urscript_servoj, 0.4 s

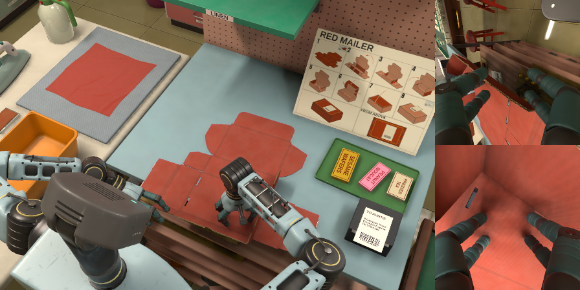R joints 68 25 -83 94 70 -89 -62, 453 -53 837, 1 0 -100, -64 77 -1, 52, tips 19 -35 131, 19 34 131, -19 33 131, -19 -34 131. L joints 60 86 -91 135 103 -34 -52, 328 141 878, 12 -71 -69, -11 68 -72, 52, tips 18 34 131, 19 -34 131, -19 -34 131, -19 34 131. Torso joints 678. Base. Camera -118 -341 2011, 52 31 -79, 48 -88 -3
servoj([1.1854, 0.4327, -1.4430, 1.6342, 1.2148, -1.5511, -1.0814]) # right
rq_move(136) # right
set_thumb([0.019, -0.035, 0.131]) # right
set_index([0.019, 0.034, 0.131]) # right
set_middle([-0.019, 0.033, 0.131]) # right
set_ring([-0.019, -0.034, 0.131]) # right
servoj([1.0516, 1.4959, -1.5796, 2.3515, 1.8028, -0.5893, -0.9080]) # left
rq_move(137) # left
set_thumb([0.018, 0.034, 0.131]) # left
set_index([0.019, -0.034, 0.131]) # left
set_middle([-0.019, -0.034, 0.131]) # left
set_ring([-0.019, 0.034, 0.131]) # left
set_torso([0.678])
set_base([0.000, 0.000, 0.0000])

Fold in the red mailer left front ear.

servoj([1.1731, 0.4311, -1.4536, 1.6214, 1.2033, -1.5333, -1.0907]) # right
rq_move(135) # right
set_thumb([0.018, -0.034, 0.131]) # right
set_middle([-0.019, 0.034, 0.131]) # right
servoj([1.2380, 1.1944, -1.5376, 2.0605, 1.9806, -0.8183, -0.9725]) # left
set_ring([-0.019, 0.035, 0.131]) # left
set_base([0.000, 0.000, -0.0001])
